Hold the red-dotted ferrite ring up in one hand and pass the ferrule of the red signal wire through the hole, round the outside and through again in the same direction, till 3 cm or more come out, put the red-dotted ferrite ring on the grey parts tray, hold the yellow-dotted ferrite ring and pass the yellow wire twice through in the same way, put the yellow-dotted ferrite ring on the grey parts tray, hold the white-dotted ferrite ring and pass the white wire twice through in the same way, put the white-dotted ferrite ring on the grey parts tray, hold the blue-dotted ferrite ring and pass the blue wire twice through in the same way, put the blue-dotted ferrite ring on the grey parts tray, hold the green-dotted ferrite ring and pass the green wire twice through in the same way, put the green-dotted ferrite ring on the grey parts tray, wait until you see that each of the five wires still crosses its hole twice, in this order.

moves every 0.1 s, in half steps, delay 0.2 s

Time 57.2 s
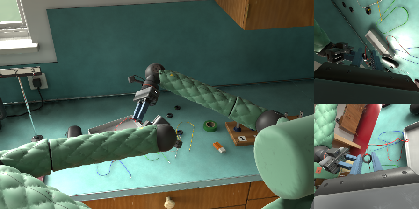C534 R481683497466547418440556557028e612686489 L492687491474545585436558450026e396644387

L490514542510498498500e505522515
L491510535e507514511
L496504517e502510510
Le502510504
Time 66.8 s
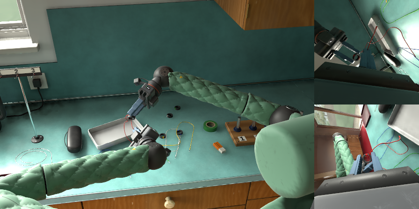C534 R474680499440541431501586551028e623682491 L481691492471525592436567462000e391657377

R497498516500474500500 L520508480491538489500
R494498519501474498500 L519514474492538488500
R496500523501474498500 L518520470493536489500
R499500526500472500500 L517526467494530492500e488500450
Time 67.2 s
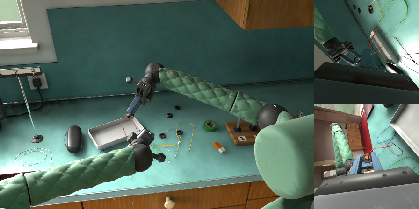C534 R473680502452541422492586551028e611679491 L484692490494531595434570473000e386655363

R502500528500474500500 L516530466494524492500
R505500528 L514530465495522493500
R511500528502494501500 L509530465497522495500
R522500524503498505500 L493518471500520497500
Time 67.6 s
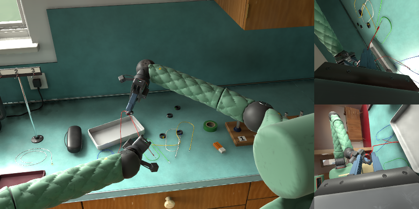C534 R472681508470541414482586548028e596674488 L487698483520535591434574486000e383655351

R534498519507498511500 L479506479501516498500
R549500513508500512500 L457486489506510500500
R560498504510500513500 L445468500509506502500
R566498494507498514500 L437448512508502507500
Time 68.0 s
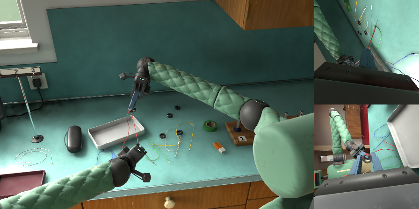C534 R475682513471542414477584549028e596673488 L485703477533535588435576494000e382656341

R566500485507498514500 L438430523503500508500
R556500477507498514500 L446414535498496506500
R546500471507498514500 L459408541492492506500e500458518
R533500465507498514500 L477406546486490504500
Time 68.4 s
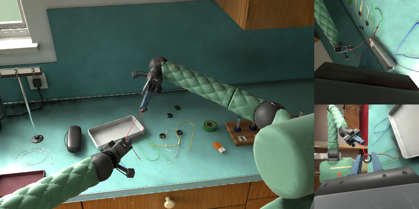C534 R487682513468544416469579554028e612677491 L473694479534532588432574499000e381652331

R521498466507498514500 L491414545482490503500
R510498464507498514500 L503418545480490502500
R503500466507498514500 L513432543480490504500
R496498468507500514500 L520444541479490506500e519436579
